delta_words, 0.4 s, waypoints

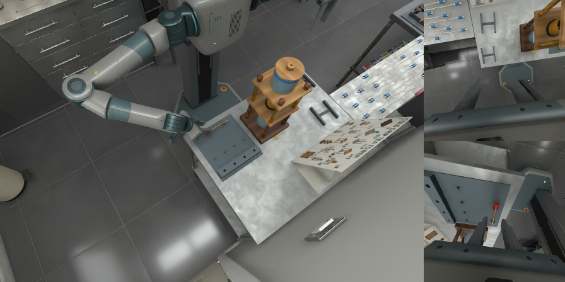R -8 1004 494, 46 82 33, -58 0 81, 40. L 467 726 867, 0 100 0, -83 0 -56, 73. Base. Camera 1901, 2 92 39, 100 -2 0

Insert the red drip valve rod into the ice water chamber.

R left 3 down 74 cw 1 L right 1 tipaway 0 B500500500
